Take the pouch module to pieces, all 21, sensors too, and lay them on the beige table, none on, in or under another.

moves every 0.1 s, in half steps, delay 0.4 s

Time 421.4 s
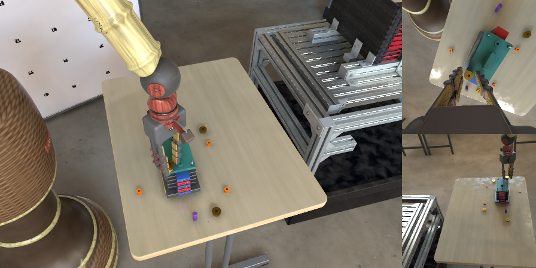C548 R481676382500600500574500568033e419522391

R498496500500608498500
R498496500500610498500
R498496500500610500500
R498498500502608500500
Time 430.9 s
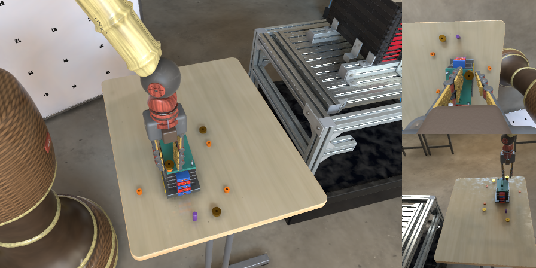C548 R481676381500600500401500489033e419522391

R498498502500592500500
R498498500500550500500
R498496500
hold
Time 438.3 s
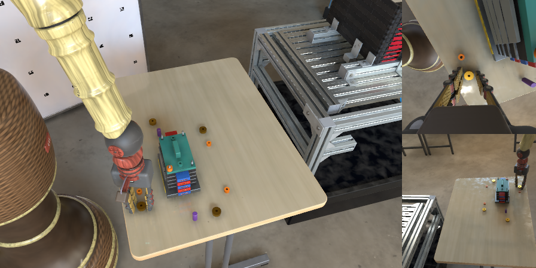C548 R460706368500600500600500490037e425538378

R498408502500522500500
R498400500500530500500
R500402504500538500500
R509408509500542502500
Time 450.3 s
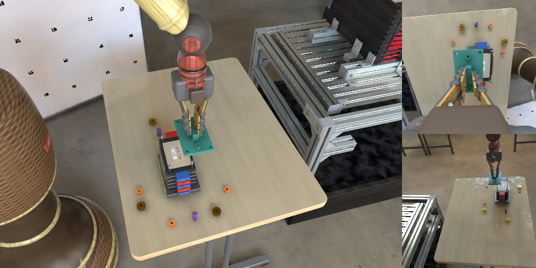C548 R502663401499600500403499474013e425523402

R508592501500498498500
R500592500
R496588498500498496500
R496576498
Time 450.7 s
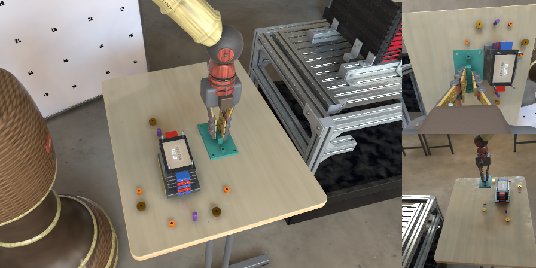C548 R515676404499600500404499472013e436536403

R496562498
R496542500
R496526500
R498510500
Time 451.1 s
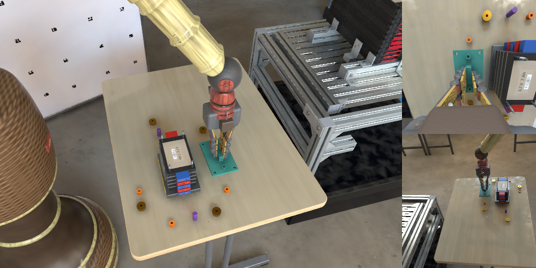C548 R515696404500600500404500471013e442549403

hold
hold
R498498498500500500515
hold
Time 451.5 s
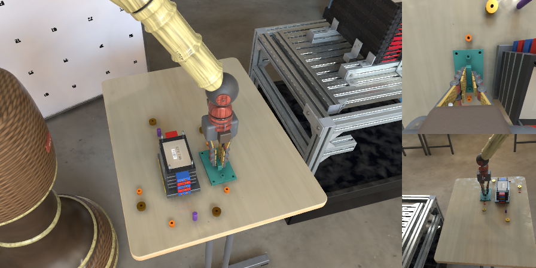C548 R515703404500600500404500471013e444554403

hold
hold
hold
hold
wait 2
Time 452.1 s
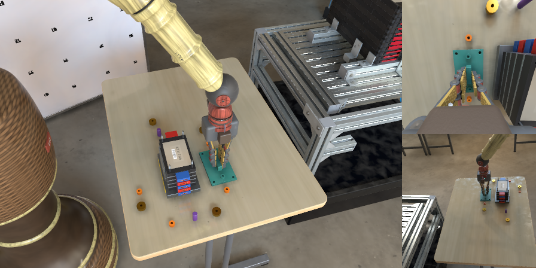C548 R515703404500600500404500471017e445554403

R498472500500500500540
R498446500500500500540
R498418500502500500540
R494404501500500500540
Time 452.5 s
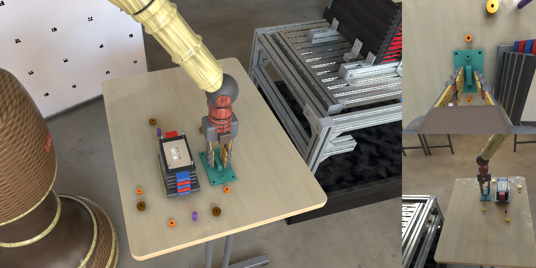C548 R515703404500600500404500471028e445554403

R498392500500502500540
R490394501500502502540
R468412505500502502540
R439438511500502502540
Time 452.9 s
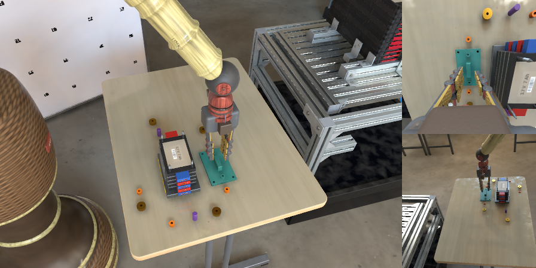C548 R515688404501600500404501471038e439543403

R411468516500504502534
R399490517
R401502517500502502500
R415502515500502502500
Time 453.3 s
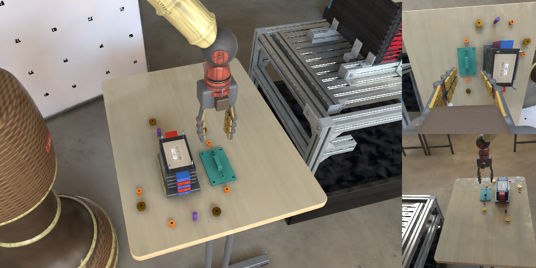C548 R510671405501600500404501472068e433532403

R433502511500502502500
R451502507
R474498503
R490498501
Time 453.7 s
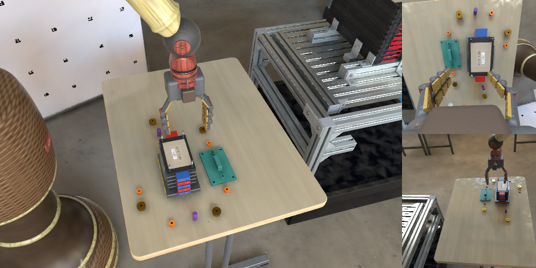C548 R488669409501600500403501474098e419520405

hold
hold
hold
hold
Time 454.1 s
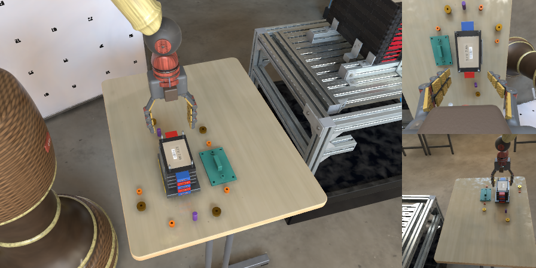C548 R481670410501600500403501475098e416518406

R498496498
R498496496
hold
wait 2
R498516500
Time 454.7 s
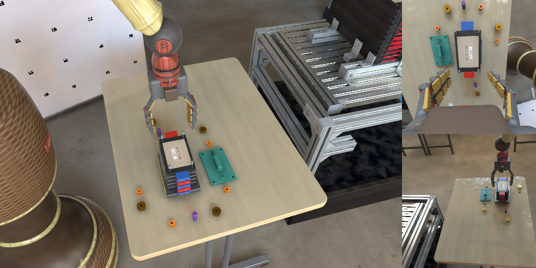C548 R481670410500600500403500475098e416518406

R498536500
R500552500
R502554498
R498544498
R498528498
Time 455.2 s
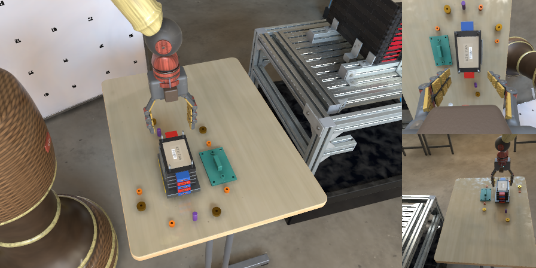C548 R481673410500600500403500475098e418520406

R498510500
hold
hold
hold
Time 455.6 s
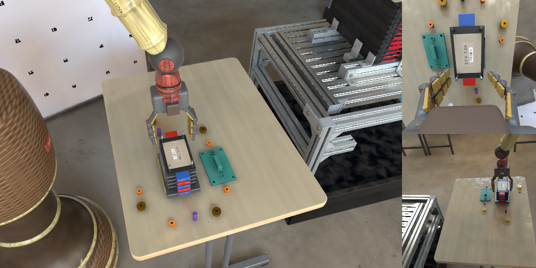C548 R482684410500600500403500475098e424527406

R500498498500502500471
hold
hold
hold
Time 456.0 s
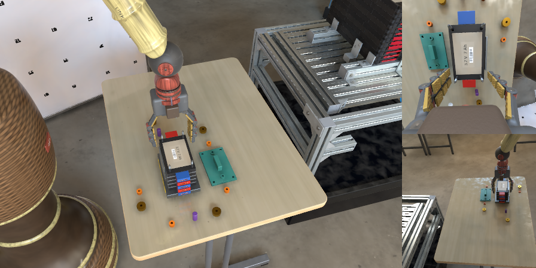C548 R481685410500600500403500475098e424527406

hold
hold
hold
hold
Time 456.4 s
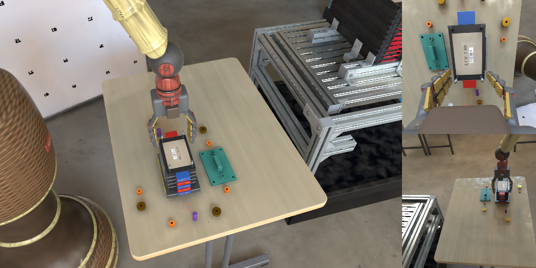C548 R482685410500600500403500475086e424527406

hold
hold
R498494498
R498480498
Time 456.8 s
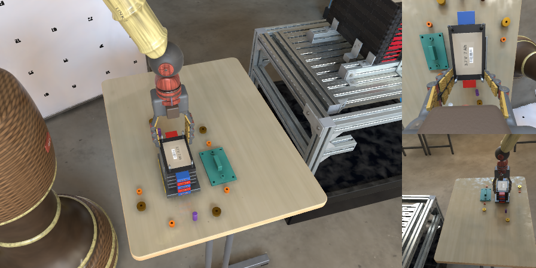C548 R481685410500600500403500475080e424527406

R498460500
R498436500
R502422502
R519426510
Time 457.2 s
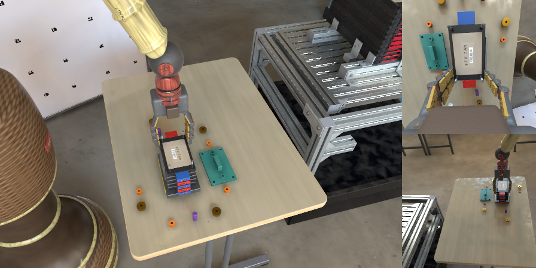C548 R481684410500600500403500475079e423526406

R541442524500498500500
R567468539
R584488549498498500500
R588498553498498500500
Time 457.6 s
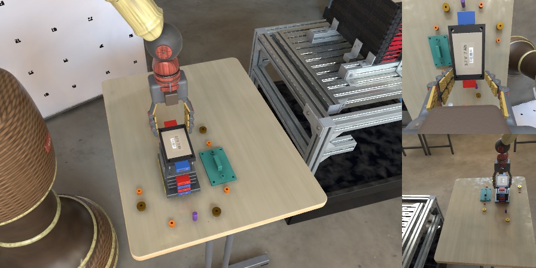C548 R483669411501600500403501476079e417518406

R586502551500498498500
R580518548502498498500
R575536544502498496500
R569556541502498496500
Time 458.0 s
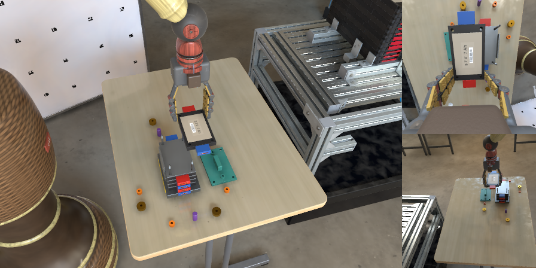C548 R500666421499600499403499474079e425524412

R562566538
R556574532500498498500
R551576529
R534580520500498496500
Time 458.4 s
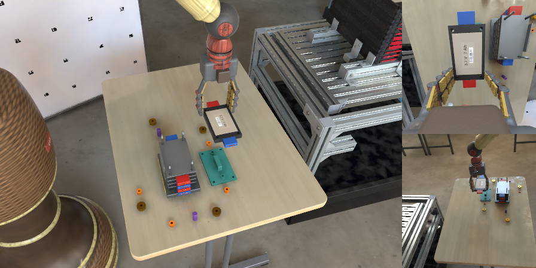C548 R517674431499600500404499472079e436538417

R519578510502498496500
R506566503
R502552498
R500534496
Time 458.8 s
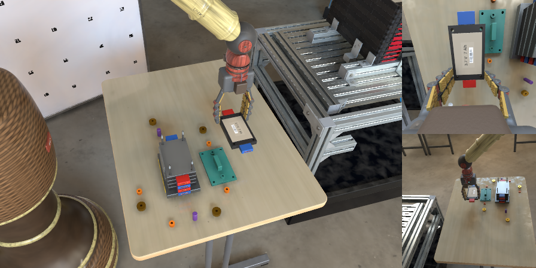C548 R528692437499600500404499471079e446557422

R498520496
hold
R498498498
R498496498
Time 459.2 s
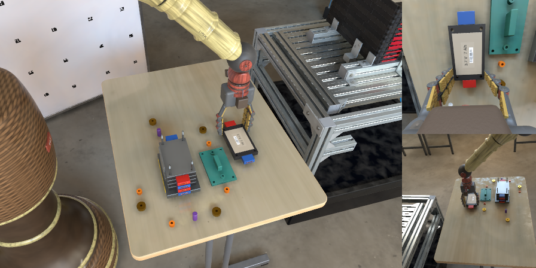C548 R529705438500600500404500471079e449567422

hold
hold
hold
R498496498500500500512
hold
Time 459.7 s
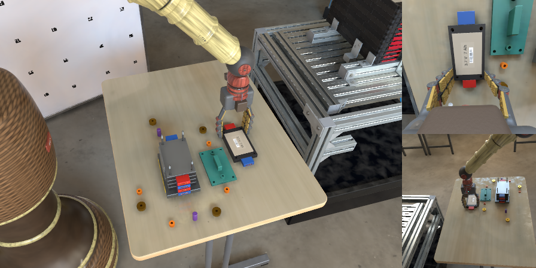C548 R529706438500600500404500471079e449568422

hold
hold
hold
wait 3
R498484498
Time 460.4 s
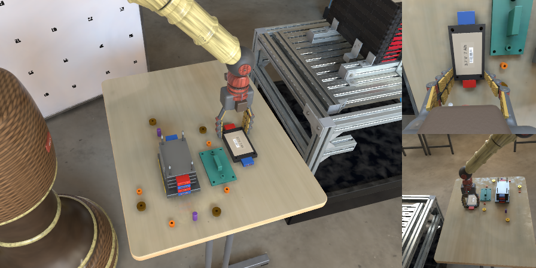C548 R529706438500600500404500471087e449568422

R498460498
R495430494
R489406489
R476398479
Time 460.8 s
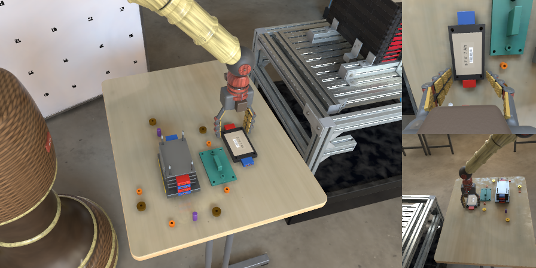C548 R529705438500600500404500471091e449568422

R456404467500502500500
R441414454
R434420447
R429436441498502504500
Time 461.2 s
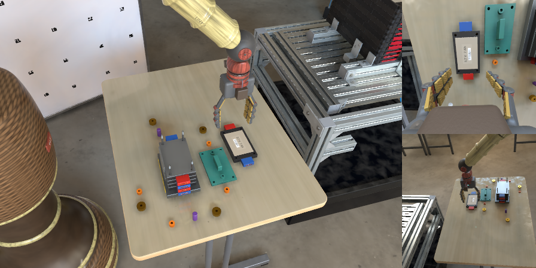C548 R527688436501600500404501471091e444552420

R421456436
R414476431500502502500
R410492427500502502500
R410500427
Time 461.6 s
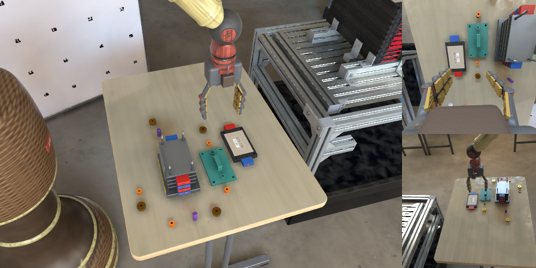C548 R513671425501600500404501472091e433533414

R412504429498502502500
R414504433
R421502438498502502500
R436500449
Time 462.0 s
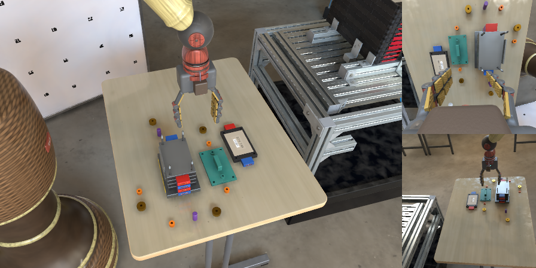C548 R495669410501600501404501473091e422522406

R449502459
R467500475
R485498490
hold
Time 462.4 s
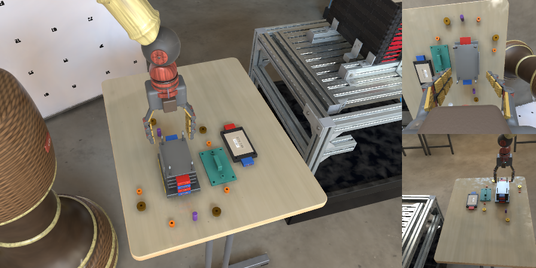C548 R478670397501600500403501475091e414516399

hold
hold
hold
R498516500500502500460
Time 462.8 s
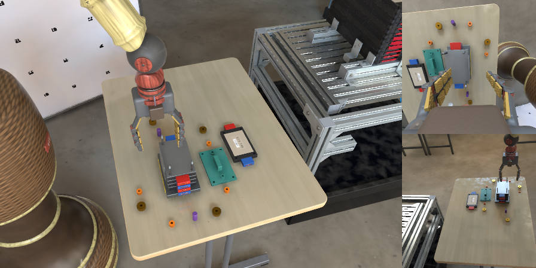C548 R474670394500600500403500475091e412515398

R498536500500502500460
R498550500500500500460
R500552500
R498544500
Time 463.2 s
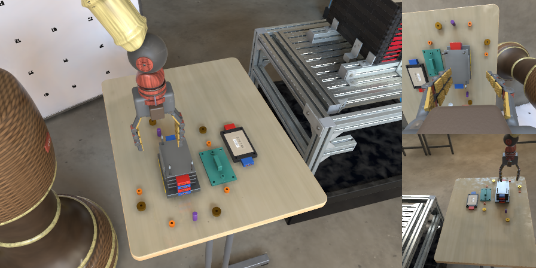C548 R474671394500600500403500475091e413516398

R496528500500500498460
R496510500500500498460
R496500500500500500460
R500496500500500500460
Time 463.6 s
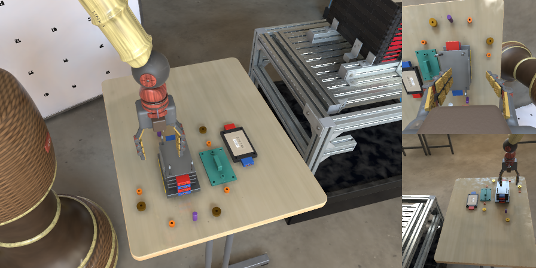C548 R474683394499600500403499475083e420523398

R500496500500500500463
hold
hold
hold
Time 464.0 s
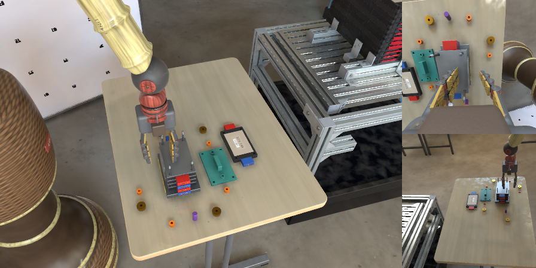C548 R474684394500600500403500475048e420525398

hold
hold
R500498498500500498480
hold
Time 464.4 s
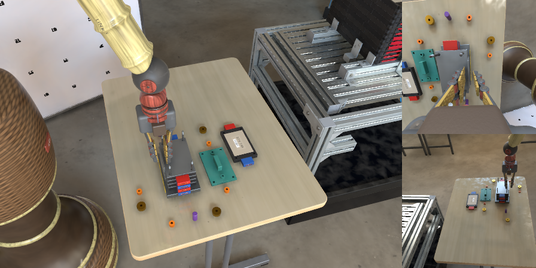C548 R474684394500600500403500475020e420524398

hold
R498496500
hold
hold
hold
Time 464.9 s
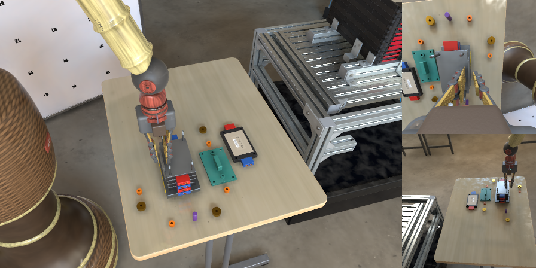C548 R474685394500600500403500475020e420524398

hold
hold
hold
hold
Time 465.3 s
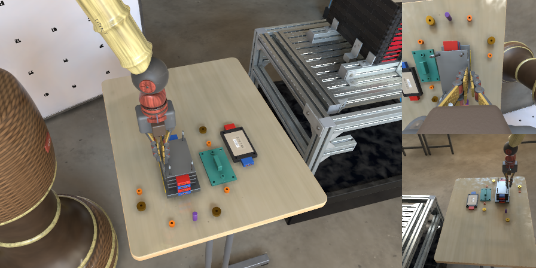C548 R474684394500600500403500475004e420524398

hold
R498486500
R498470500
R498446500
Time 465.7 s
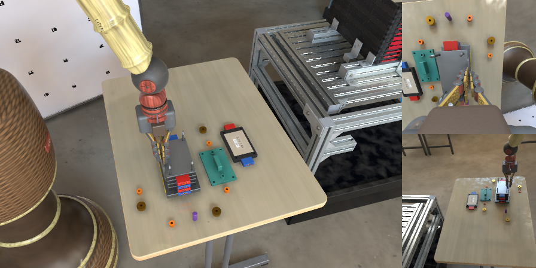C548 R474685394500600500403500475003e420524398

R496426500
R505420512
R520432532
R536456556
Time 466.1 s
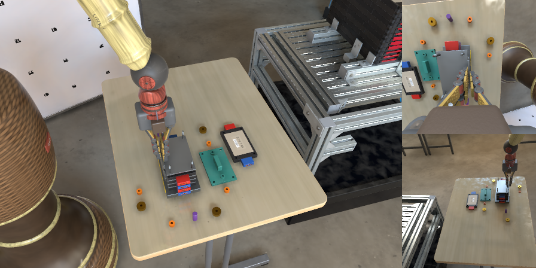C548 R474679394501600500403500475003e417520398

R549482577502498502500
R556494589
R556496592502498500500
R556496591
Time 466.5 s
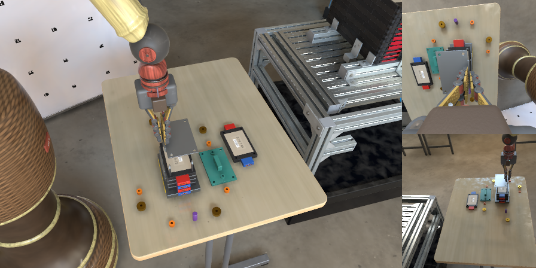C548 R478665401500600499403500475003e412514402

R556498589502498498500
R556508589
R556520587502498498500
R553534583
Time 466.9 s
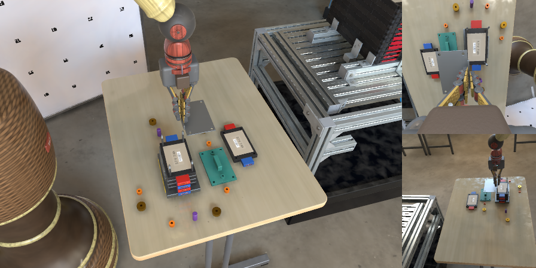C548 R491665420499600499403499474003e419519411

R551544579502498498500
R549550577
R548550575502498498500
R548552575
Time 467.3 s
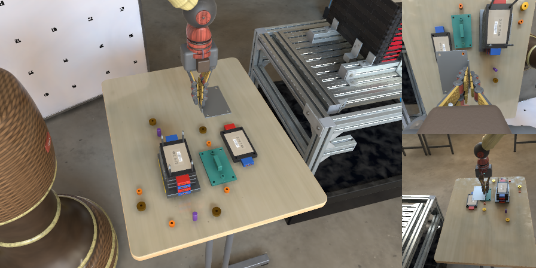C548 R503670439499600499404499473003e428529421

R548554573
R541564560
R526574539504498496500
R514576521
